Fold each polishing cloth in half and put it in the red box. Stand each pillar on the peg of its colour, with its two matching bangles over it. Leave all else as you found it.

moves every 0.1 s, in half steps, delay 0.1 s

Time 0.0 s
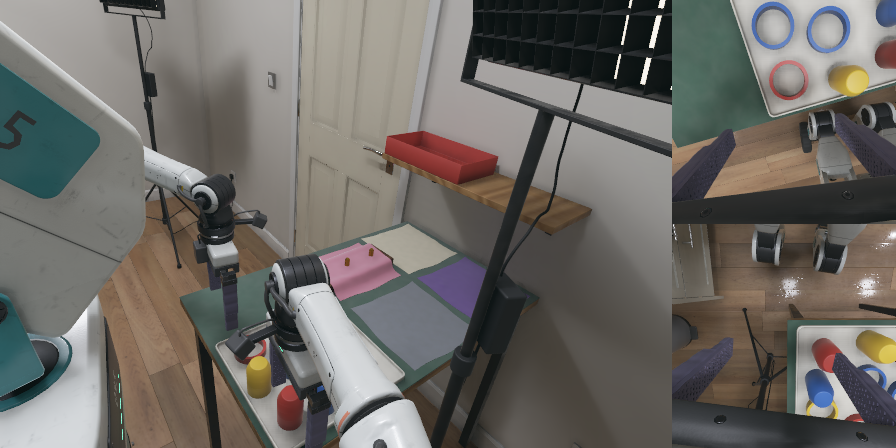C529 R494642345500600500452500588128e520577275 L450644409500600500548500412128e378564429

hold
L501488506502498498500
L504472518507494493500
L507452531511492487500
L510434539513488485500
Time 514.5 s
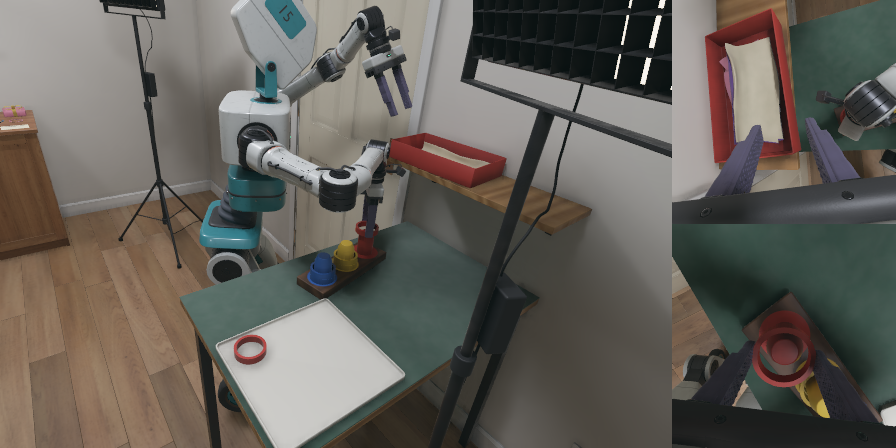C529 R537655521500600500505500400074e508590451 L555561545546588486428528437055e498541613

R502540500500510498500
R502540502500508500500
R500542500500508500500
R502540500500510500500
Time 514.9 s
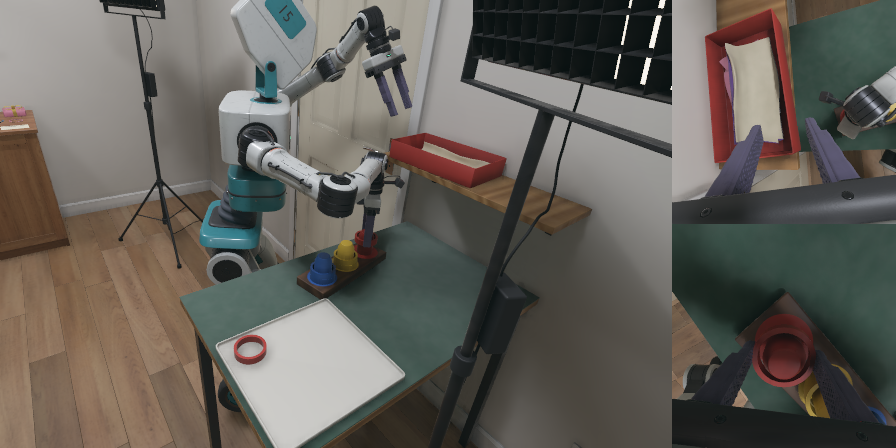C529 R537664521500600500498500400074e508594452 L555561545546588486428528437055e498541613

R500538498500508500500
R500530500500506500500
R500522500500506500500
hold
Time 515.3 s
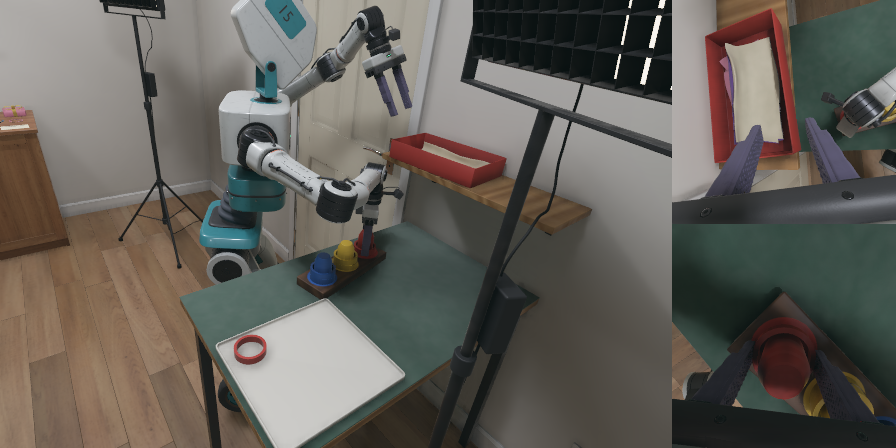C529 R537671521500600500493500400074e508597452 L555561545546588486428528437055e498541613

hold
R500500500
hold
R500500500500500500516
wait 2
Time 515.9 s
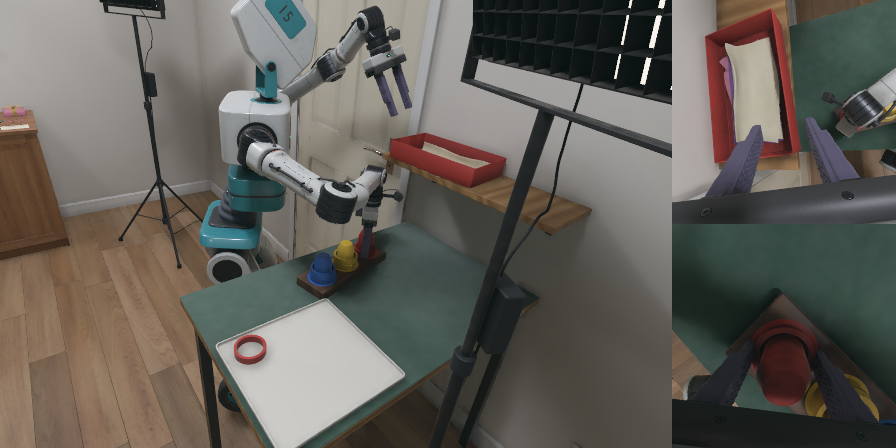C529 R537672521500600500491500400074e508597452 L555561545546588486428528437055e498541613

hold
hold
hold
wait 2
R500478500
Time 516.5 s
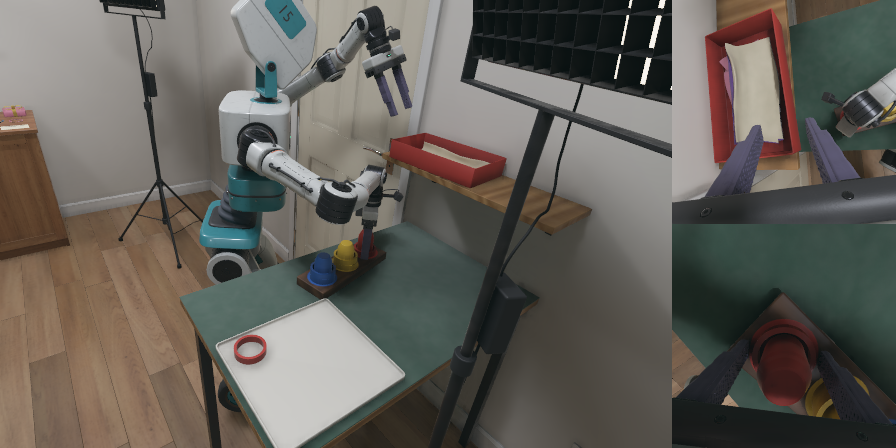C529 R537672521500600500491500400090e508597452 L555561545546588486428528437055e498541613

R500452500
R500428500e501466494
R498414498e502462498
R495410491e498462496
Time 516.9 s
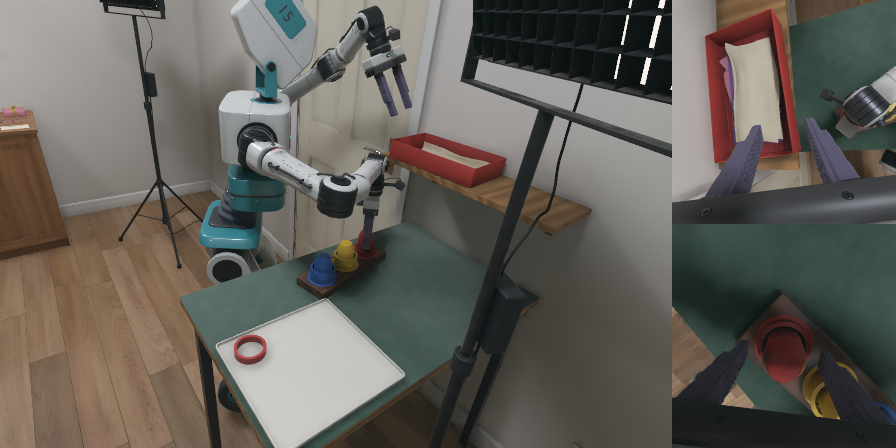C529 R537660521501600500491500400090e508593451 L555561545546588486428528437055e498541613

R486418481
R470448455
R456478432500502500500
R449496421500504502500
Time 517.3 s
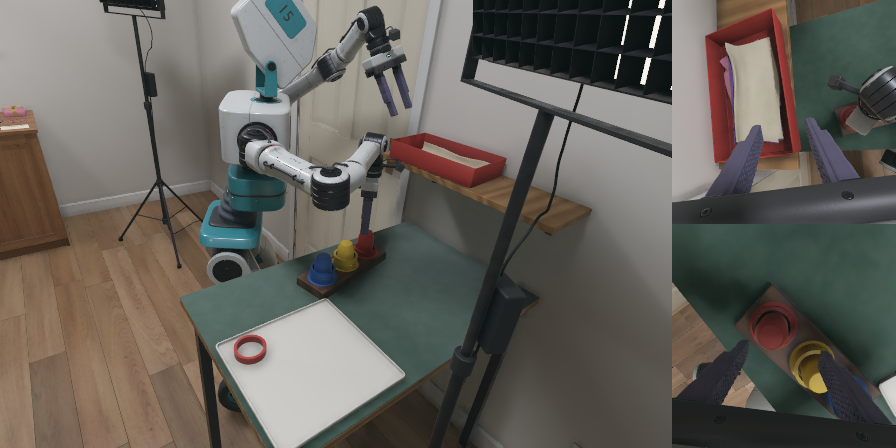C529 R532646514501600500491500400090e504586447 L555561545546588486428528437055e498541613

R449504421
R447506421500502502500
R447504419500504500500
R449504419
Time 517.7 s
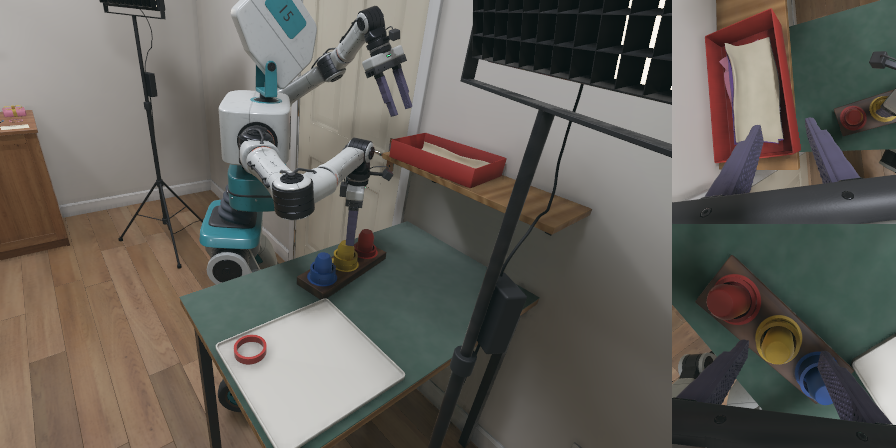C529 R520646494501600501488501401090e477586431 L555561545545588486428528437055e499541613

R449504421498502502500
R449504421498504502500
R449504421e385498487
R447504421500502502500e384500499
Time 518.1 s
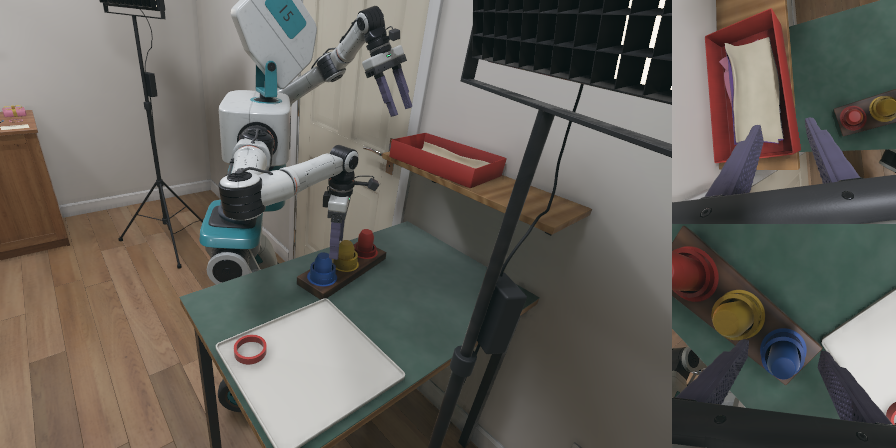C529 R510647479501600500486501401090e458585427 L555561545545588486428528437055e498541613

R447502419500504502500e389500510
R449502419e392502516
R449504421498502500500
R447504421498504500500
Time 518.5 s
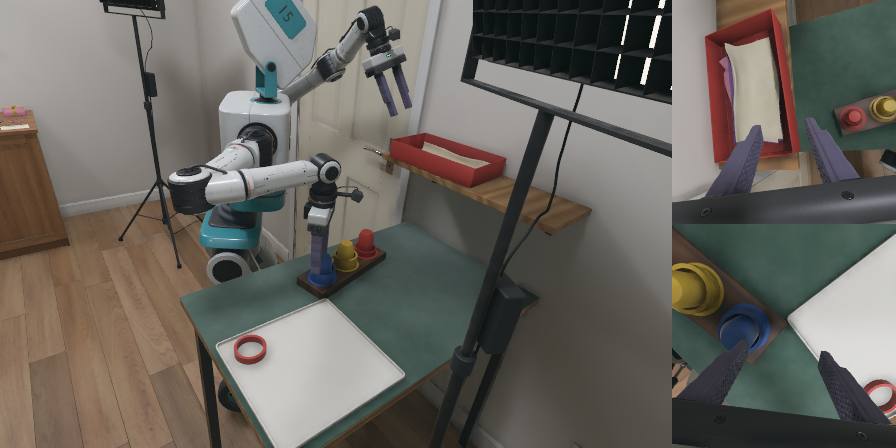C529 R497648459501600501484501401090e427585430 L555561545545588486428528437055e498541613

R449504419
R449506421498504502500e427502533
R447510421498504502500e437504534
R447516423500506500500e444504535
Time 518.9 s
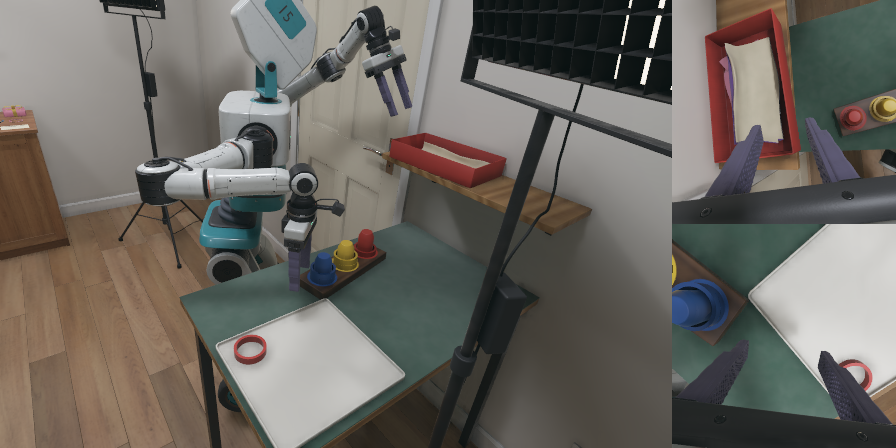C529 R487649444500600500481500402090e413585436 L555561545545588486428528437055e498541613

R447520425500506500500e451502534
R445524427498506502500e457502530
R447526427498508502500e466502525
R447526427498508500500e474504522
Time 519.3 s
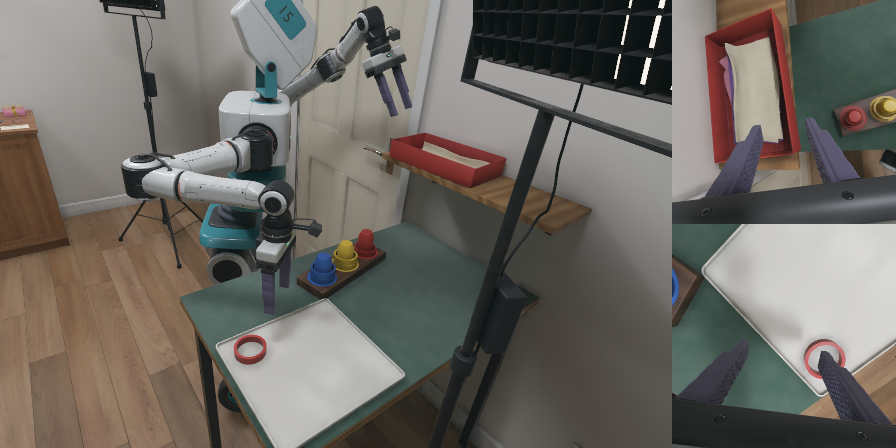C529 R473655425500600501476501403090e401586445 L555561545546588486428528437055e498541613

R446530429498508500500e478504516
R455544440498506500500e489510513
R466558455498504500500e495516506
R482558476e502518500
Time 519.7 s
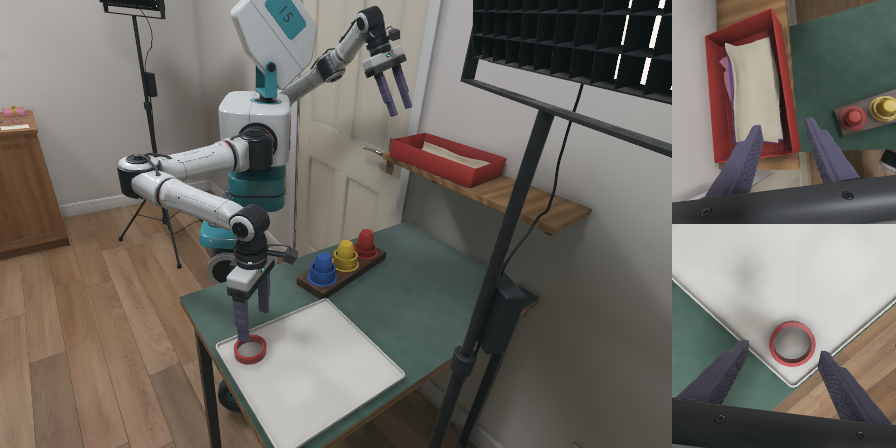C529 R464662413501600501472501404090e398587447 L555561545546588486428528437055e498541612

R495546491e504518498
R500524500e500508500
R502506500500502500500
hold
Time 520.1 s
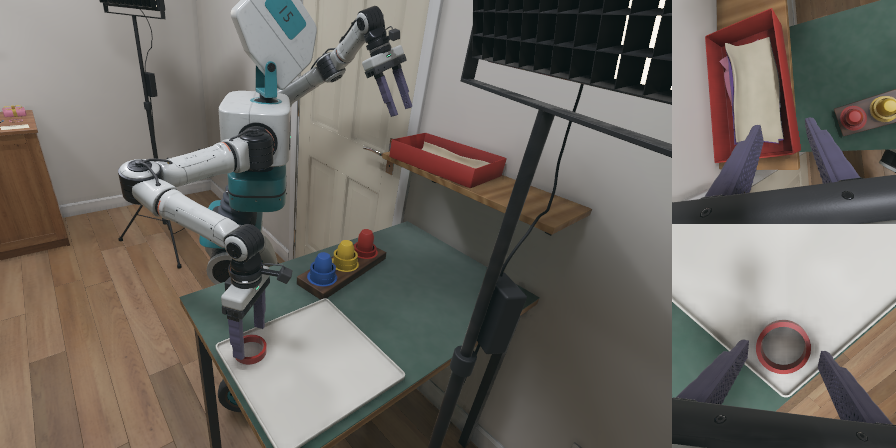C529 R462671411500600500471500404090e398590448 L555561545546588486428528437055e498541613

R500498500
R500502502
R500510502
R500518500
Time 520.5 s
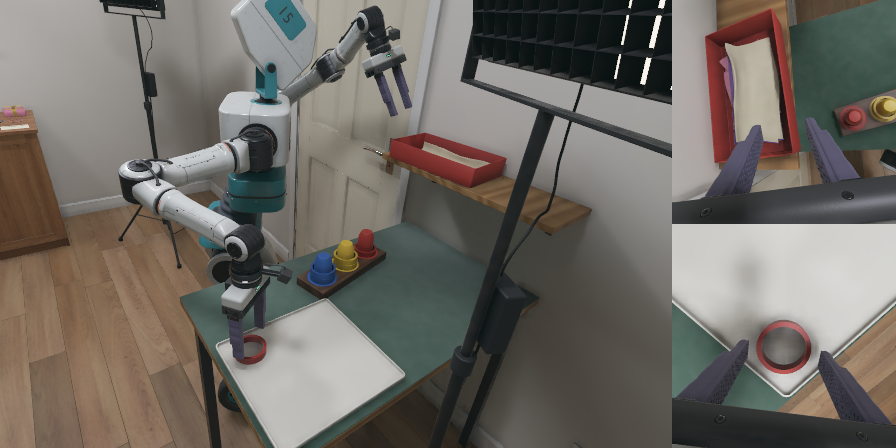C529 R463671411500600500471500404090e398590447 L555561545546588486428528437055e498541612

R500528500e507494495
R498534500e507482493
R498528500e511482491
R498520500498500502500e507484493
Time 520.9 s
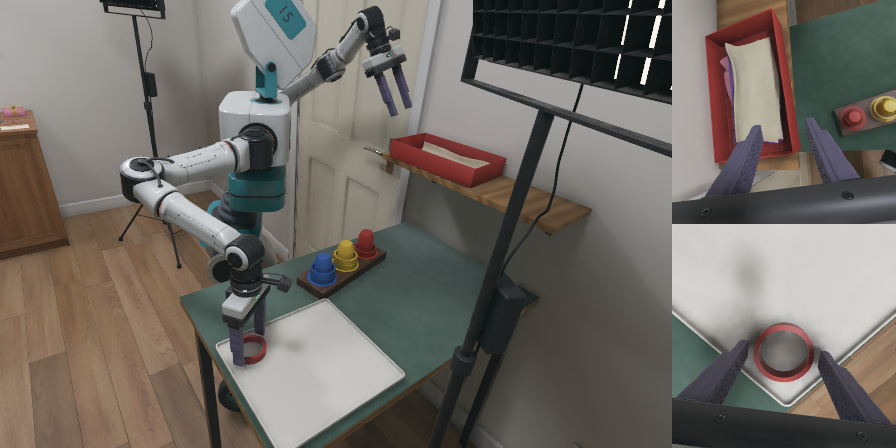C529 R462677411500600500471500404090e399589446 L555561545546588486428528437055e498541612

R500510500
R500504502500500500500
R500498500
hold
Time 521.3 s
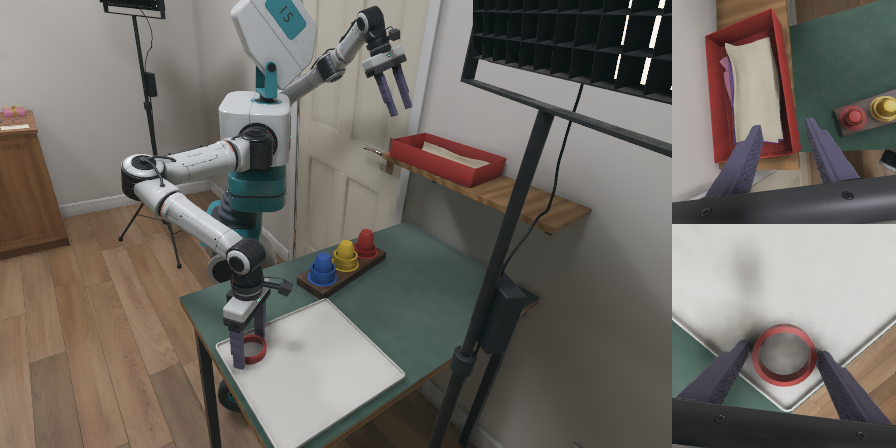C529 R462679411500600500471500404090e400587445 L555561545546588486428528437055e498541612

R500500500500500500491
R500500500
hold
hold
R500500500500500500491
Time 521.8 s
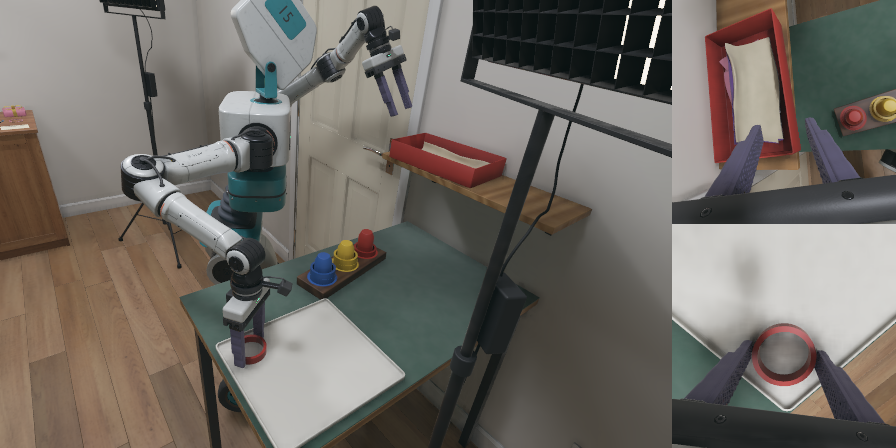C529 R462679411500600500471500404081e400587445 L555561545546588486428528437055e498541612

hold
R500500500500500500491
hold
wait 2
R500478500
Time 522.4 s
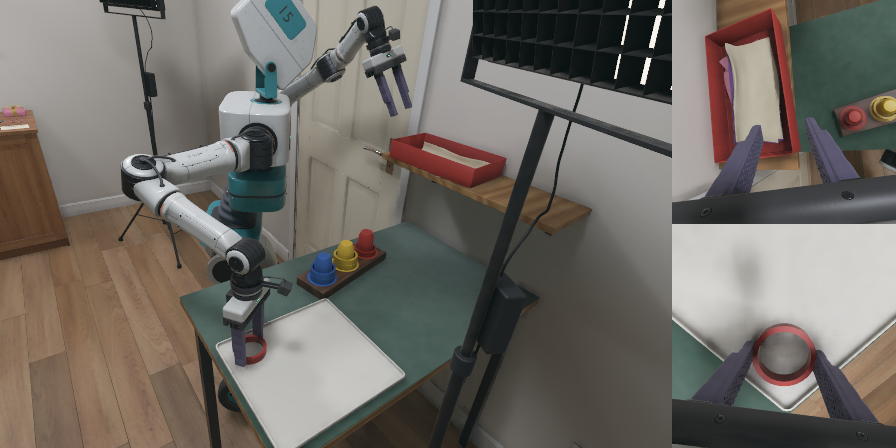C529 R462679411500600500471500404074e400587445 L555561545546588486428528437055e498541612

R502454500
R509434509
R520428520502498500500e496482504
R539440538502496500500
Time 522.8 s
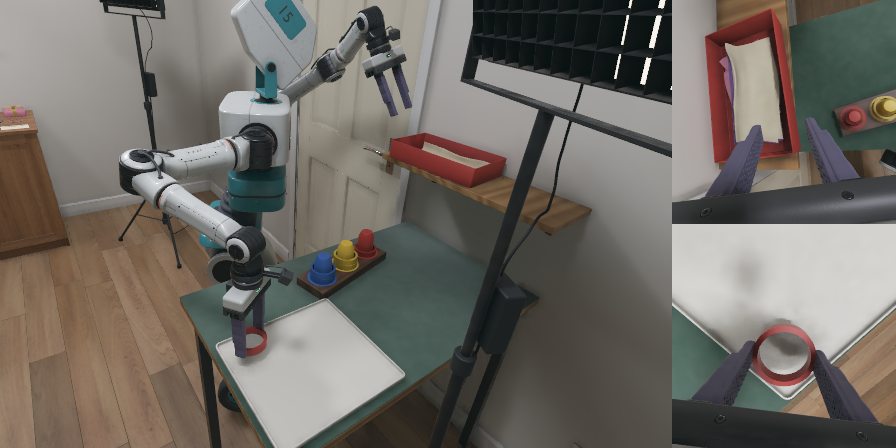C529 R463670412500600500471500404074e399583446 L555561545546588486428528437055e498541612

R555460553500494500500
R562472562500492500500
R562474564502494500500e530500475
R562474564502494500500e537504471
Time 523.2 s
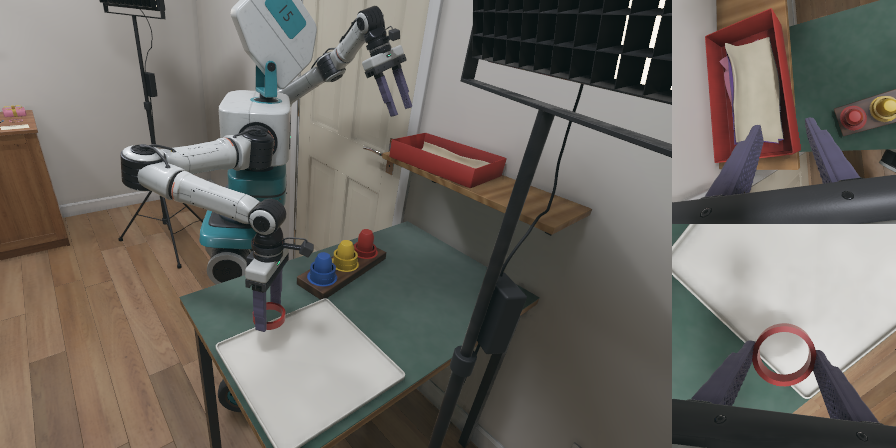C529 R474660422500600499475499403074e403580443 L555561545546588486428528437055e498541613

R564476562500494498500e549506468
R564476562500494498500
R562474562502494500500
R562476562502494500500
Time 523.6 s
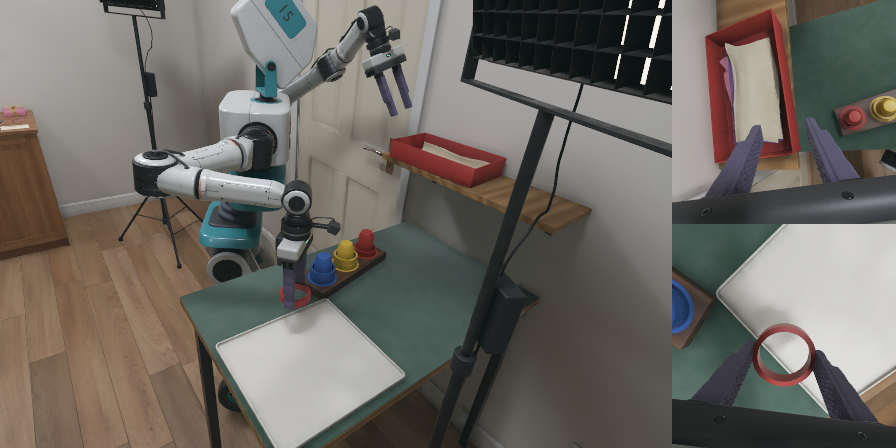C529 R488654436500600499479499402074e413581437 L555561545546588486428528437055e498541613

R562476562502494500500
R562476564500492500500e583510472
R560478566e589512476
R554484571500496500500e584512480
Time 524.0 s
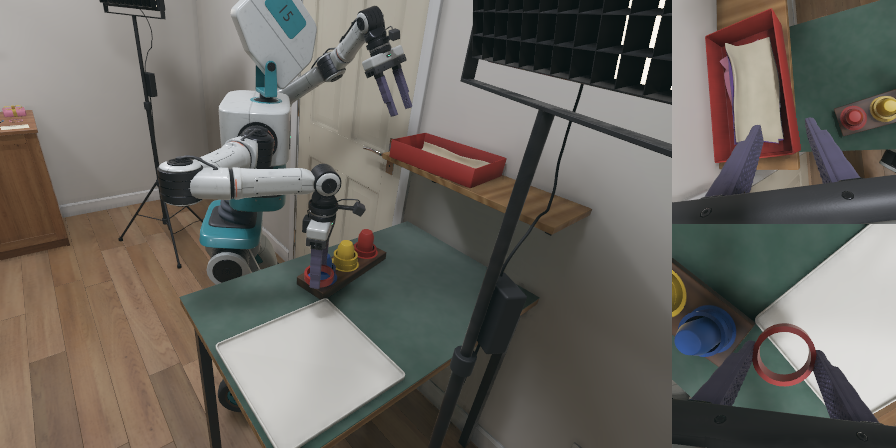C529 R502649450500600500484500401074e430582429 L555561545546588486428528437055e498541613

R549490577502496498500
R542496582502496498500
R538498584
R536500584500498500500
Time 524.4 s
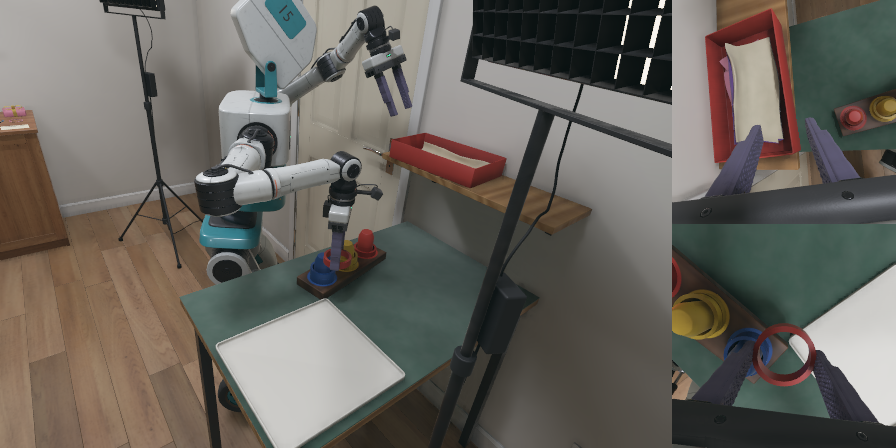C529 R513646467500600500487500401074e449584426 L555561545546588486428528437055e498541613

R536500584
R538500584500498500500
R538500584
R538500586502498498500
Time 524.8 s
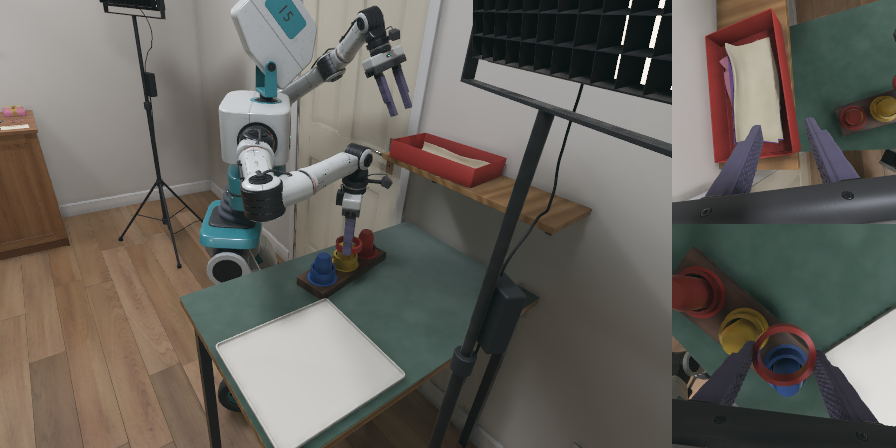C529 R521646485500600499488499401074e472586429 L555561545546588486428528437055e498541613

R536500586502496498500
R536498584e588500548
R538498584e585500558
R538502584500498500500e579506560
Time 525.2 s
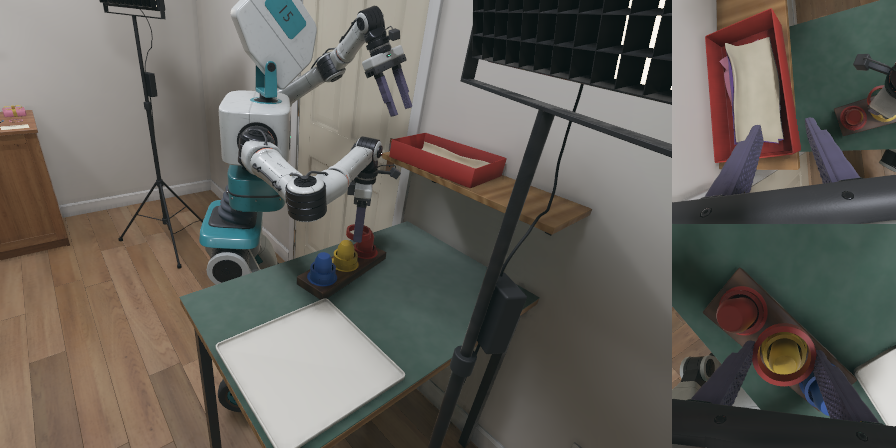C529 R530646506500600500490500400074e498588442 L555561545546588487428528437055e498541612

R535506580e569508561
R523516554e544508544
R512524527502498498500
R505518509
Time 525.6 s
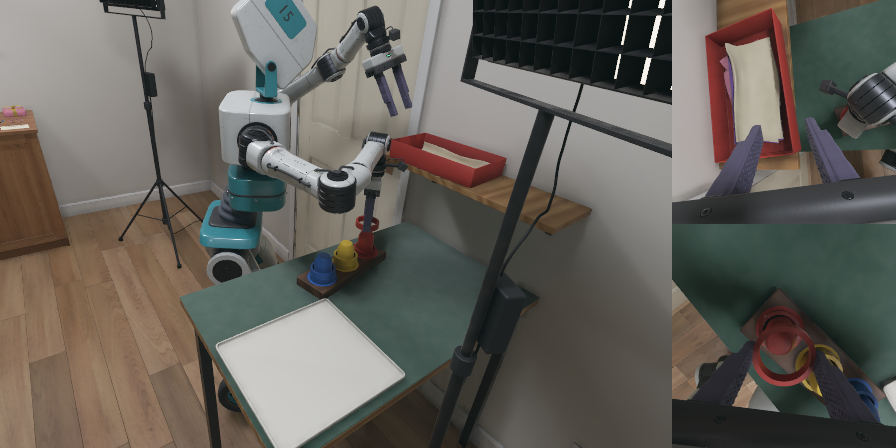C529 R536648521499600499491499400074e508590452 L555561545546588486428528437055e498541612

hold
hold
hold
R500510500
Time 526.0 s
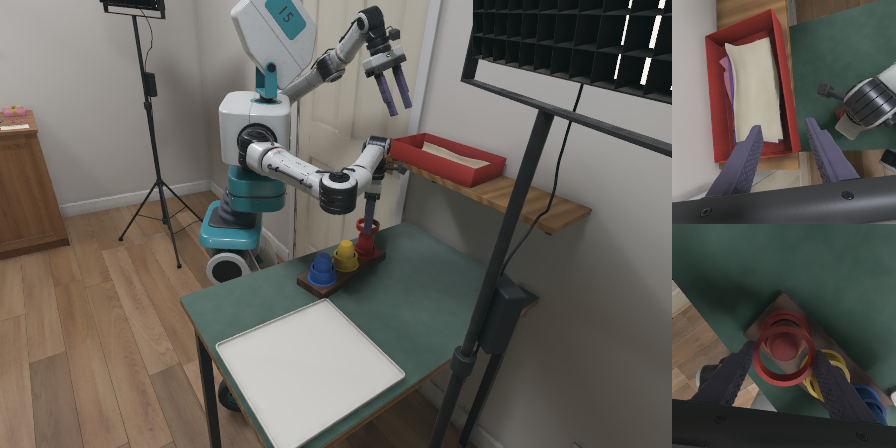C529 R537650521500600500492500400074e508591452 L555561545546588486428528437055e498541612

R500520500
R500530500
R500538500
R500542498
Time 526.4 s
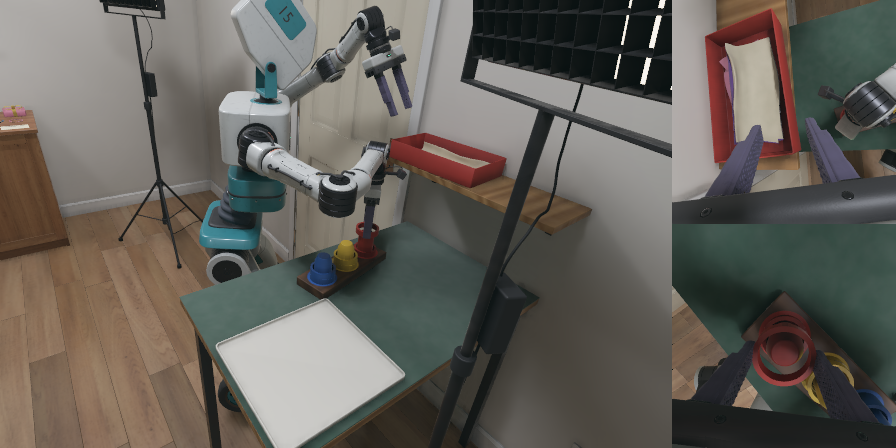C529 R537656521500600500492500400074e508593452 L555561545546588486428528437055e498541612

R500542498500502500500
R502540500
R500538500
R500532500
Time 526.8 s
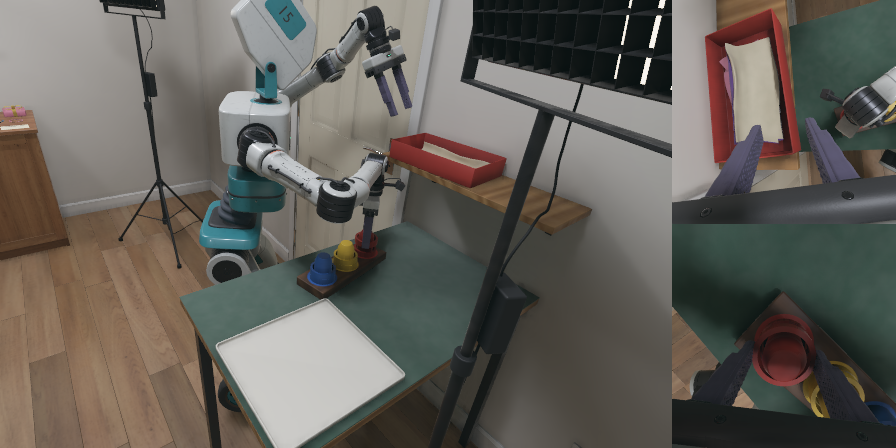C529 R537664521500600500491500400074e508596452 L555561545546588486428528437055e498541612

R500522500
R500510500
hold
hold
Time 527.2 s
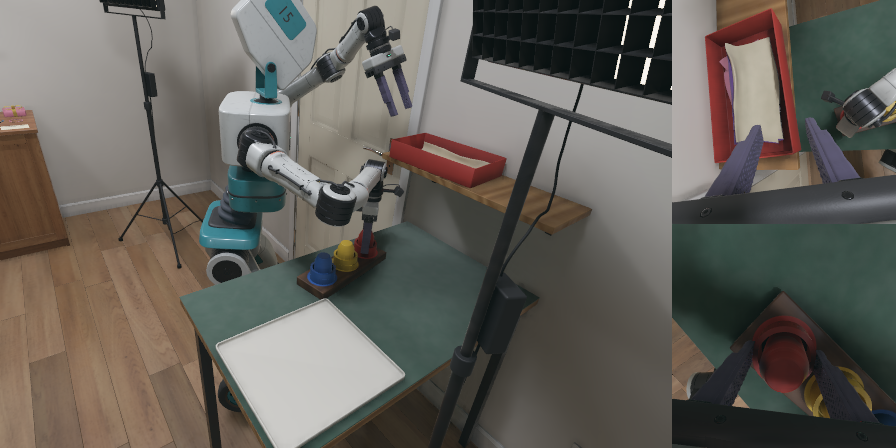C529 R537668521500600500491500400074e507598452 L555561545546588486428528437055e498541612

R500500500500500500516
hold
hold
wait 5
R500478500
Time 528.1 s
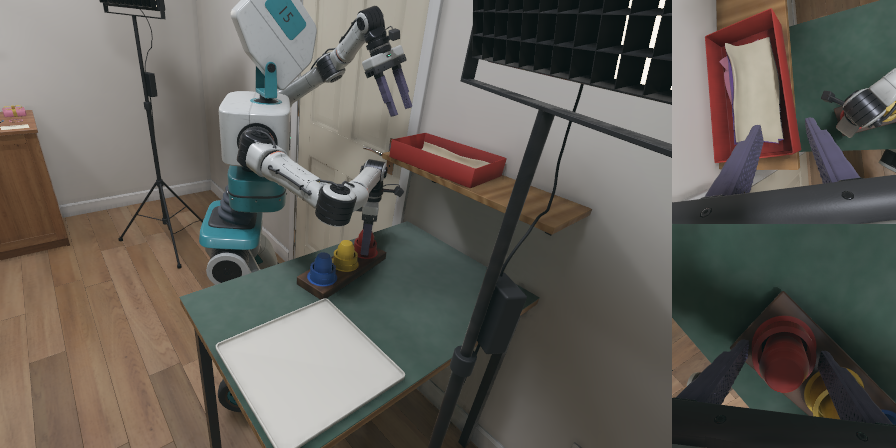C529 R537668521500600500491500400090e507598452 L555561545546588486428528437055e498541612

R500452500
R502428500
R500416498498500500500
R501412486498502500500e500456496
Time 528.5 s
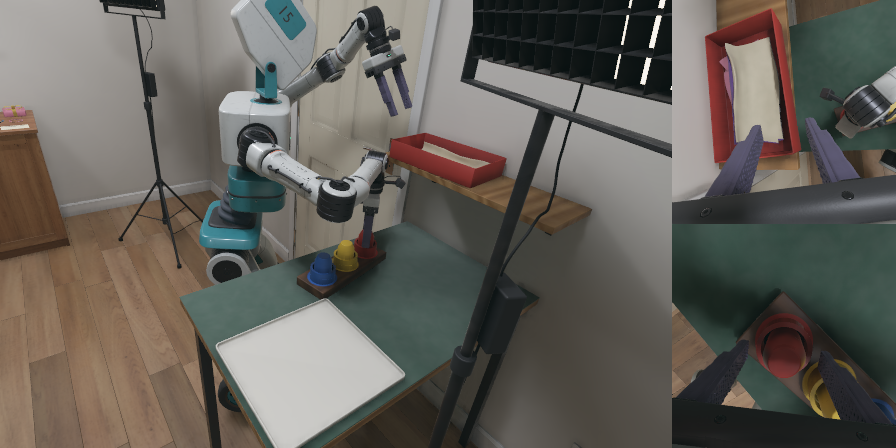C529 R537656521500600500491500400090e508593452 L555561545546588486428528437055e498541612

R503416468498508498500
R507432444498514498500
R511448427496518498500
R514454419496522498500
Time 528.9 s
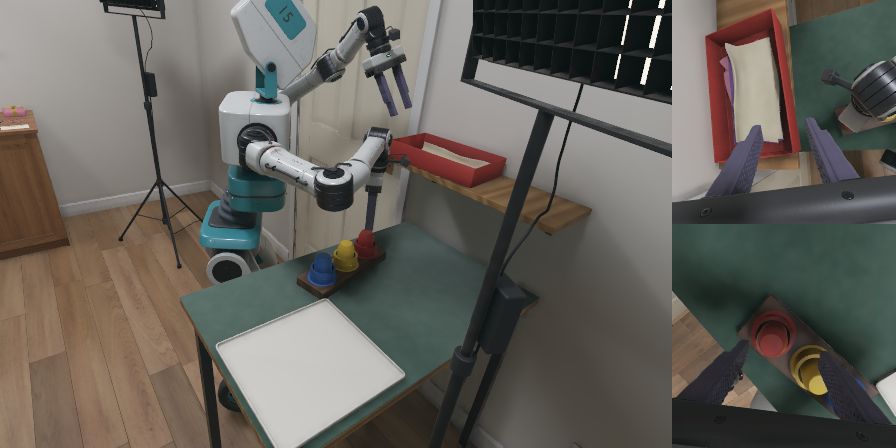C529 R538641514502600499485499401090e505587448 L555561545546588486428528437055e498541612

R512454417496522496500
R510456415494522495500
R510456415494522495500
R512456417494522495500
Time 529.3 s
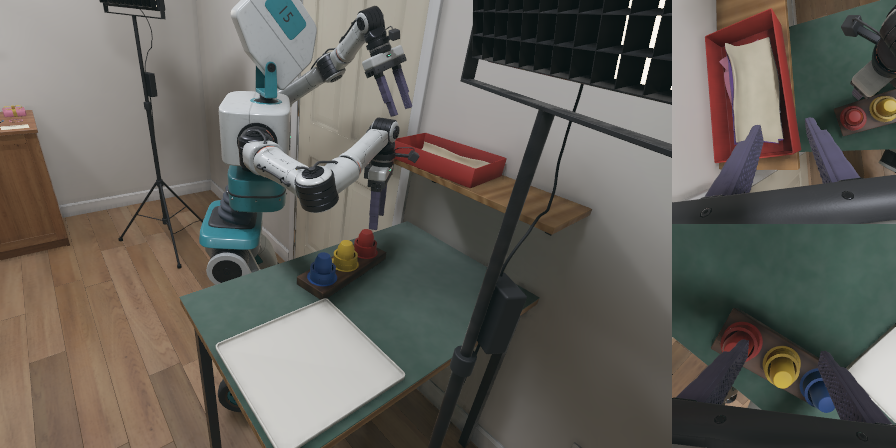C529 R540631496505600496469497405090e495584440 L555561545546588486428528437055e498541612

R511458421494520497500
R508466436496516498500
R506478456498512498500
R504488476
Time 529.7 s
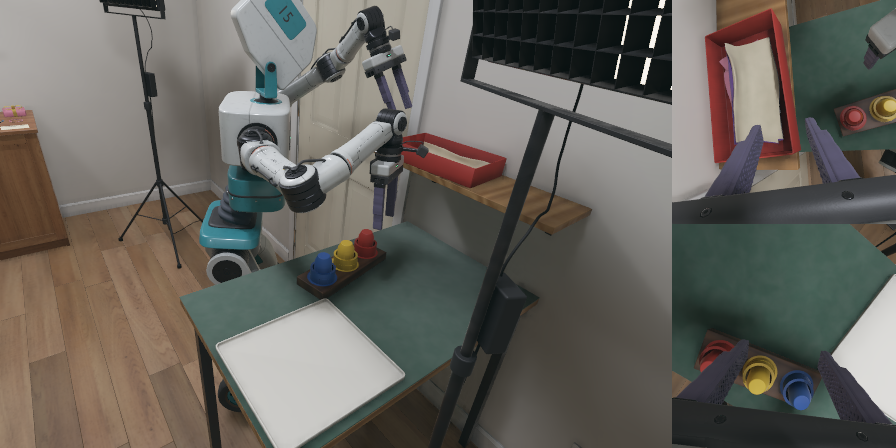C529 R542621478506600492454496411090e487582435 L555561545546588486428528437055e498541612

hold
R500500500498500500500
hold
hold
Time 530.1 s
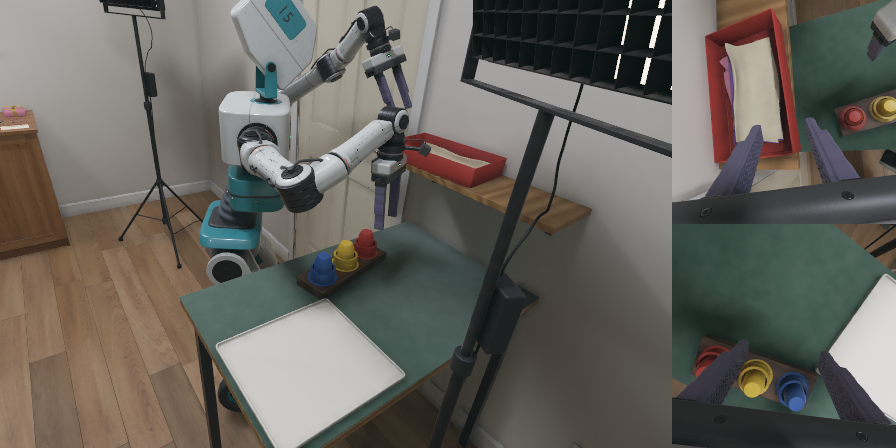C529 R543620476506599492453496412090e487582435 L555561545546588486428528437055e498541612

hold
hold
hold
hold
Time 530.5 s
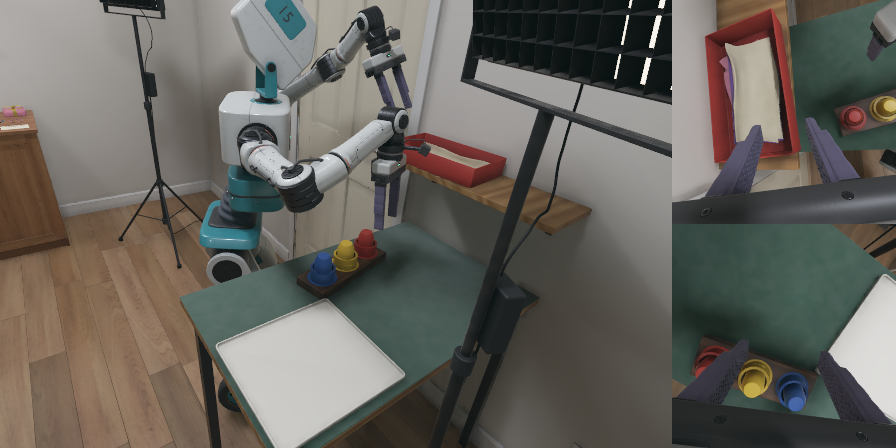C529 R543620476507599491453495412090e487582435 L555561545546588486428528437055e498541612

hold
hold
hold
hold
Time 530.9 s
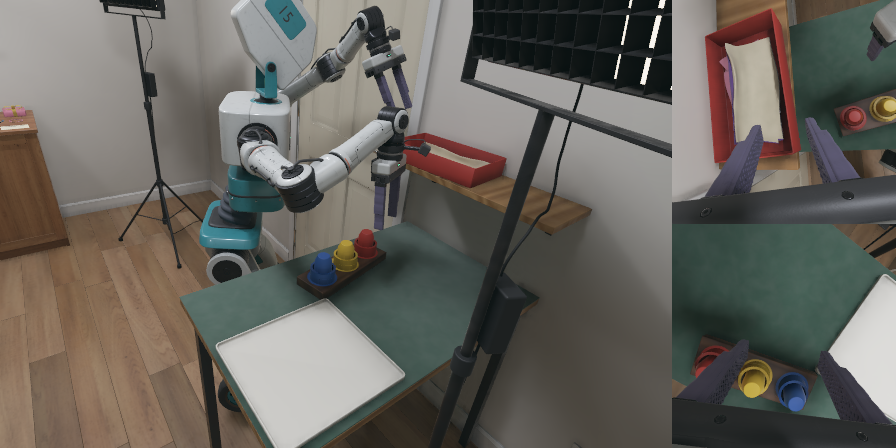C529 R543620476506599491453495412090e487582435 L555561545546588486428528437055e498541612

done
